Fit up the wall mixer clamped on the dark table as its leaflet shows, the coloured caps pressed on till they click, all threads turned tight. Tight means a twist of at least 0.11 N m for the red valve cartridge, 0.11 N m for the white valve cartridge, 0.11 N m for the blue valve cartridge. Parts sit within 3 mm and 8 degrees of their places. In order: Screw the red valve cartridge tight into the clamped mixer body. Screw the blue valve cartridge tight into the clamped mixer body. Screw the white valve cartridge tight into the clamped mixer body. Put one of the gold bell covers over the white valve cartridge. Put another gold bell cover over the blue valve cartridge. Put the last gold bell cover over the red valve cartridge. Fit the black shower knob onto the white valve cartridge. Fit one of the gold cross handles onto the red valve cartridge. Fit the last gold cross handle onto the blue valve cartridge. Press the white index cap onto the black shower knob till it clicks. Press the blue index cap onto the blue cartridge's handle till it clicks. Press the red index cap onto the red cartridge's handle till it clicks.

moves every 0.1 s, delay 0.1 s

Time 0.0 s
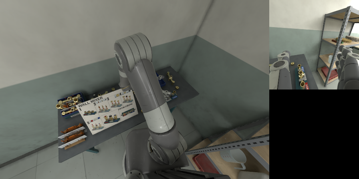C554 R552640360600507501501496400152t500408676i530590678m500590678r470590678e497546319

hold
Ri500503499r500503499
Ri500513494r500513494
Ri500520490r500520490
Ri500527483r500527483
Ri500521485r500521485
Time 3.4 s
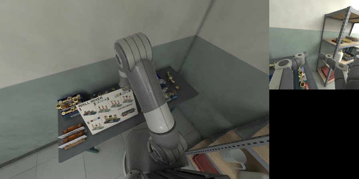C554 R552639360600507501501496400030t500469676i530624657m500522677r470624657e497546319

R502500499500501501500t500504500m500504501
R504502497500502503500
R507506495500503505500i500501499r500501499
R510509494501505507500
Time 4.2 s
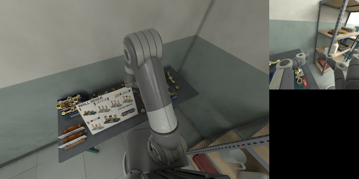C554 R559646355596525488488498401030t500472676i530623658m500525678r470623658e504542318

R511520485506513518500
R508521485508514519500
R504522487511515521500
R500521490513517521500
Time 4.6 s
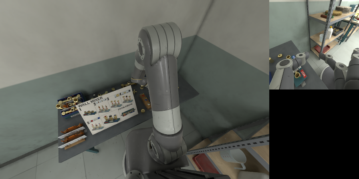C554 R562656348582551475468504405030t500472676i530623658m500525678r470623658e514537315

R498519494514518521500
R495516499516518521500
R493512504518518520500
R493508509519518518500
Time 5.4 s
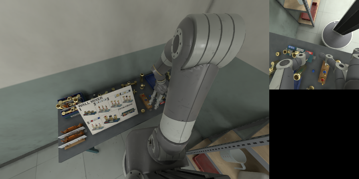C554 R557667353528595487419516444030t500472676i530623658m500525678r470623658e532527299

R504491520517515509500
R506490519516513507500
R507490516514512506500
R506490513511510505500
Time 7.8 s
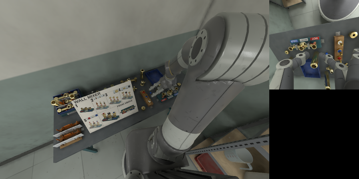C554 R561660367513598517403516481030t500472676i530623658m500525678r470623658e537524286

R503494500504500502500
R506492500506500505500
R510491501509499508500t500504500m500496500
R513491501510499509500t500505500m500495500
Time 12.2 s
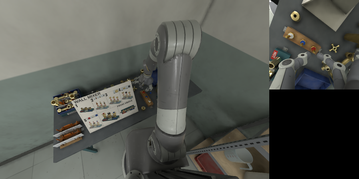C554 R521678384495600503418494557018t500478676i530625657m500520678r470625657e526536315

R500515501t500504500m500496500
R500514501t500505500m500495500
R500510500t500505500m500495500
R500506499t500501500m500499500
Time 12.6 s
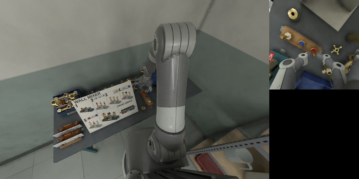C554 R521684384495600503418494557013t500481676i530625657m500517678r470625657e526538319

Rt500505498i500498502m500492497r500498502
R500501500t500503500i500501500m500497500r500501500
Rt500505498i500498502m500493497r500498502
Rt500511496i500495504m500484493r500495504
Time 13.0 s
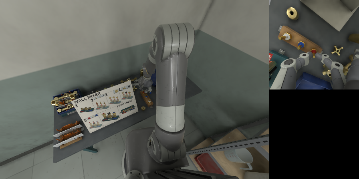C554 R521685384495600503418494557006t500484675i530624657m500513678r470624657e526539320

Rt500517492i500492507m500474486r500492507
Rt500517492i500492507m500474487r500492507
Rt500517492i500494505m500474487r500494505
Ri500494504r500494504
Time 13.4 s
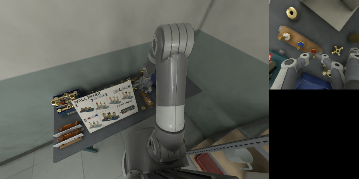C554 R521686384495600503418494557003t500486675i530616665m500512677r470616665e526539320

Ri500495503r500495503
hold
hold
R500493500
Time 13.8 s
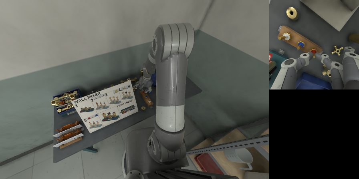C554 R521686384495600503418494557002t500486675i530604673m500512677r470604673e526539320

R501486500500501500500
R504479499500505500500
R508476497500509500500i500505497r500505497
R514479496500513500500
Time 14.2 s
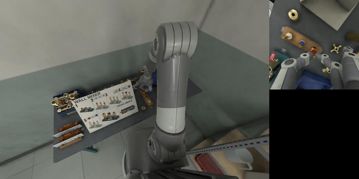C554 R522680384495600504420494560002t500486675i530603674m500512677r470603674e526536317

R519485495500517500500
R520490495500518500500
R520491495500518499500
R519492495500518499500
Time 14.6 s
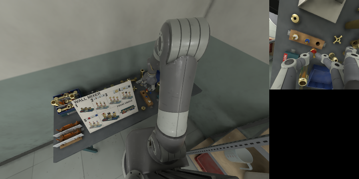C554 R529673382496600505436493577002t500486675i530607671m500512677r470607671e527532310

R518493495500518500500
R519494495500518500500
R519494496500517500500
R517494496500517500500
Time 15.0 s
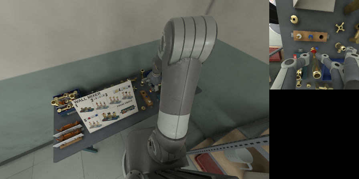C554 R537670379498600506460493592002t500486675i530608671m500512677r470608671e528531306

R517494495499518500500
R518494495499518500500
R518494496500518500500e497498496
R518494495500518500500
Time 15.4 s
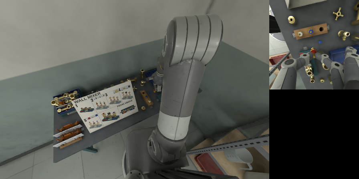C554 R545667377499600506487494599002t500486675i530608671m500512677r470608671e529529304

R519495495500517499500
R521495495500517499500
R521495495500517500500
R521496495500517500500
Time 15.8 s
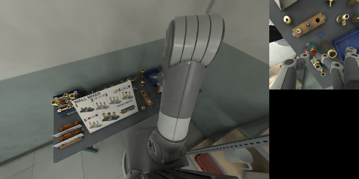C554 R554665375501600506514494599002t500486675i530608671m500512677r470608671e528529302

R521499495500516500500
R517503496500512500500
R513505497500509500500
R506506498500506500500
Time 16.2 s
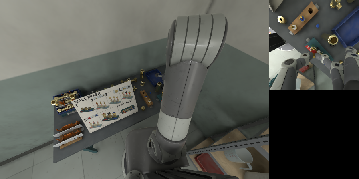C554 R563665373502600506537494593002t500486675i530608671m500512677r470608671e530529303

R502506499
R500504500500501500500
R500502500
hold
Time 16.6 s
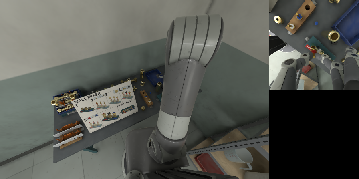C554 R564667372502600506542494590002t500486675i530608671m500512677r470608671e530530305

R500500500
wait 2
R500501500
R500503500
R500505500
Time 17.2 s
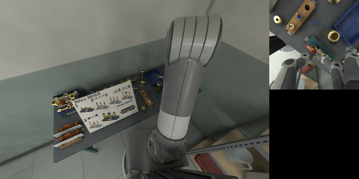C554 R564667372502600506542494590002t500486675i530608671m500512677r470608671e530530305

R500505500
R500505500
R500505500
R500505500
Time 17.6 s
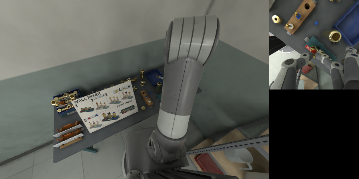C554 R564670372502600506542494590002t500486675i530608671m500512677r470608671e530531307

R500504500
R500504499
R500505499
R500505500
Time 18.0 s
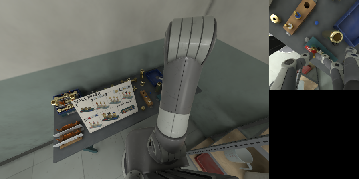C554 R564672372502600506542494590002t500486675i530608671m500512677r470608671e530532308

R500505500
R500499500
R500499500
hold
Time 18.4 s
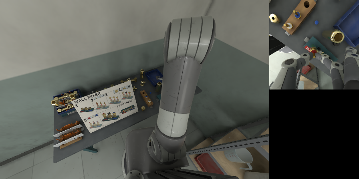C554 R564673373502600506542494590002t500486675i530608671m500512677r470608671e530532309

hold
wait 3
R500499500500502500500
R500499500500512500500
R500499500500524500500
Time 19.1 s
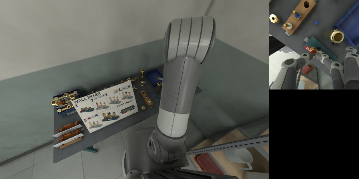C554 R564673372503600506543494590002t500486675i530608671m500512677r470608671e530532309

R499499500500537500500
R499499500500546500500
R499500500499550500500
R500500500499551500500
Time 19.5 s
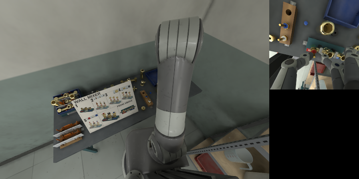C554 R564673372505600504583494556002t500486675i530608671m500512677r470608671e524533311

R500499500500551500500
R500500500500551500500
R500500500500551500500e474515513
R500500500500550500500
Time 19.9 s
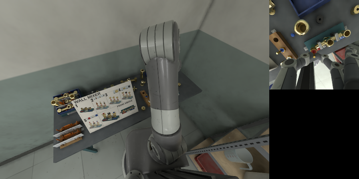C554 R564673373506600499598494481002t500486675i530608671m500512677r470608671e514538316

R500500500500550499500
R500500500500550500500
R500500500500550500500
R501500500500551500500
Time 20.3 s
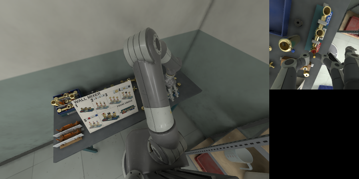C554 R564673373503600495556494417002t500486675i530608671m500512677r470608671e504545322

R501500500500550500500
R501500500500550500500
R501500500500550500500
R501500499500550500500
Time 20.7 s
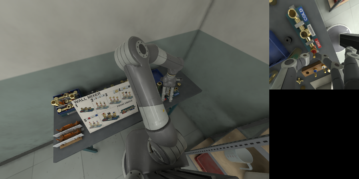C554 R564673373499600494481494402002t500486675i530608671m500512677r470608671e495555328

R500500499500550500500
R501500499500549500500
R500500499500541500500
R500500499500531500500t500512495m500480491
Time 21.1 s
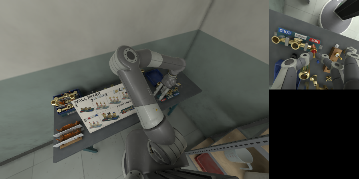C554 R565673373495600497418494443002t500486675i530608671m500512677r470608671e487566333

R500500499500519501500t500504498m500493497
R500500500500509500500t500499500m500501500
Rt500498500m500502500
Rt500497500m500503500
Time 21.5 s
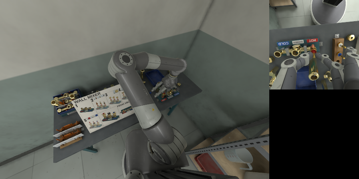C554 R565673373494600499404494473005t500485675i530608671m500513677r470608671e484571335

hold
Rm500501500
R500500499500498500500i500506496m500501500r500506496
R500500499500488500500t500499500i500507495m500502500r500507495
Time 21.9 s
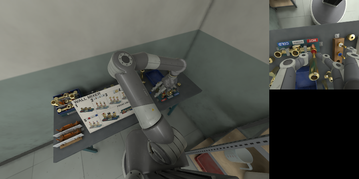C554 R565673373495600499404494473010t500482675i530608670m500515677r470608670e484571335

R500500500500477500500t500498501
R500499501500465500500i500506496r500506496
R500499501500455500500i500505496m500501501r500505496
R500500500500452500500i500506495r500506495
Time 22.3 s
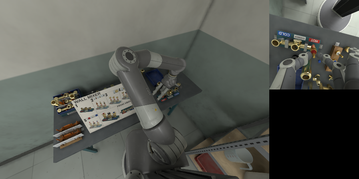C554 R565673373496600496424494435013t500480676i530615666m500517677r470615666e487566333

R500500500500452500500i500509493r500509493
R500499500500452500500
R499499500500451500500i500505496r500505496
R499500500500451500500e519477487
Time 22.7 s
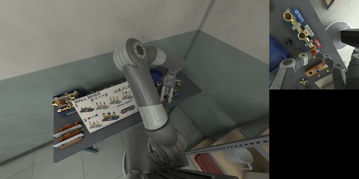C554 R565673373499600494489494401014t500480676i530623659m500518678r470623659e494555328

R500500500500452500500
R500499500500452500500
R500499500500452499500
R499500499500452500500
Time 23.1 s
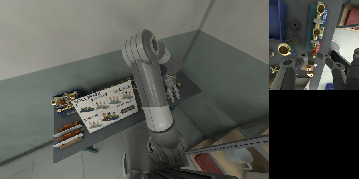C554 R564673373503600495560494420014t500480676i530625657m500518678r470625657e503546323

R499500499500452500500
R500500500500452500500
R500499499500452500500
R500500499500452500500
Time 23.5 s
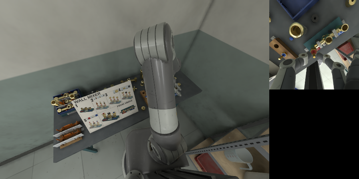C554 R564673373506600499598494483014t500480676i530625657m500518678r470625657e512539317

R500500499500452500500t500505500m500495500
R500499500500452500500m500494500
R500499500500454501500t500505500m500494500
R500500499500461501500t500505500m500494500
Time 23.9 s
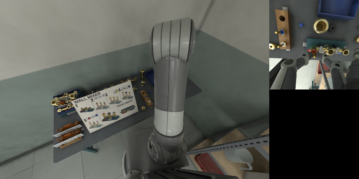C554 R564673373506600503584494554007t500484676i530625657m500514679r470625657e522534312

R501500499500471500500t500501500m500497499
R500500500500485500500t500508497i500497502m500487494r500497502
Rt500514493i500494505m500477488r500494505
R500500500500500500500t500519490i500493506m500470484r500493506
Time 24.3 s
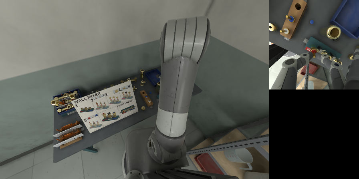C554 R564673372504600505559494580004t500485676i530622659m500512679r470622659e528532310

Rt500518491i500492506m500471485r500492506
Ri500492506r500492506
Rt500518492i500492506r500492506
Ri500492505r500492505
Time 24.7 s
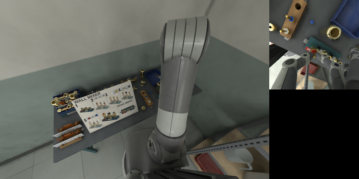C554 R564673372504600505559494580002t500486675i530613666m500512678r470613666e528532310

R500498500i500492505r500492505
Ri500492505r500492505
Rt500518491i500492505r500492505
hold
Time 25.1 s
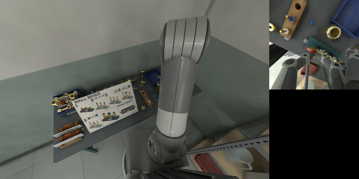C554 R564673372504600505559494580002t500486676i530604672m500512678r470604672e528532310

hold
R500499500500511500500
R500499500500524500500
R500499500500536500500
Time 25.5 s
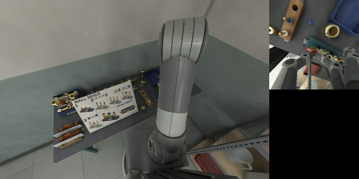C554 R564673372504600504569494572002t500486676i530599675m500512678r470599675e527533310

R500499500500544500500
R500499500500547500500
R500499500500548500500
R500499500500549500500e475511511
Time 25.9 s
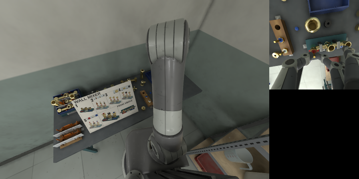C554 R564673372506600501599494514002t500486676i530599675m500512678r470599675e520535313

R500499500500549500500
R500499500500548500500
R500499500500547500500
R500499500500548500500
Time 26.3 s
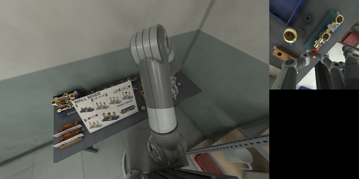C554 R564673372505600497582494443002t500486676i530599675m500512678r470599675e510541319

R501499500500548500500
R501499500500548500500
R501499500500548500500
R501499500500548500500
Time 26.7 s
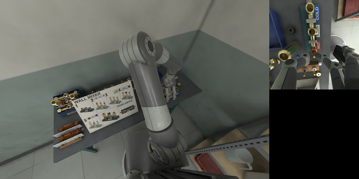C554 R564673373501600494521494402002t500486676i530599675m500512678r470599675e501548324

R501499499500547500500
R501499499500547500500
R501499499500548500500
R500499499500548500500
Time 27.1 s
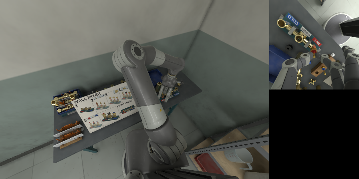C554 R565673373497600495450494414002t500486676i530599675m500512678r470599675e493558329

R500499499500546500500
R500499499500539500500
R500499499500529500500t500514494m500478490
R500499499500517500500t500505498m500492497
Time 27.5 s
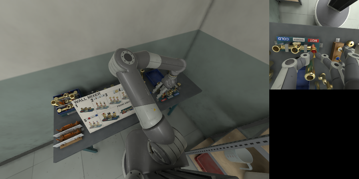C554 R565673373495600498408494461002t500486676i530599675m500512678r470599675e486568333

R500499499500508500500t500499500m500501500
R500499499500503500500t500498500m500502500
Rt500497500m500503500
Rt500496499m500504499
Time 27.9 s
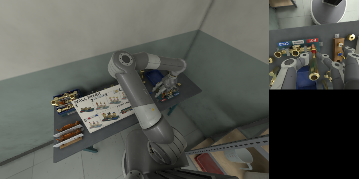C554 R565673373495600499404494473007t500483676i530599675m500514679r470599675e484571334

Rt500496499i500512492r500512492
Rt500498500i500515491r500515491
Ri500516489r500516489
Ri500514490r500514490
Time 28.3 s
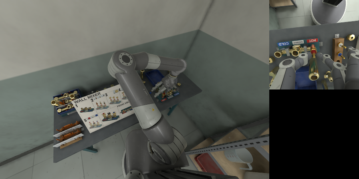C554 R565673372495600499404494473014t500480676i530611668m500518678r470611668e484571334

R500501500i500510491r500510491
Ri500507494r500507494
hold
Ri500502498r500502498
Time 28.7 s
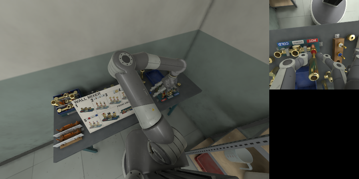C554 R565673373495600499404494473014t500480676i530623658m500518678r470623658e484571334

Ri500501499r500501499
R500500500500494500500
R500500500500483500500
R500500500500471500500
R501499500500460500500
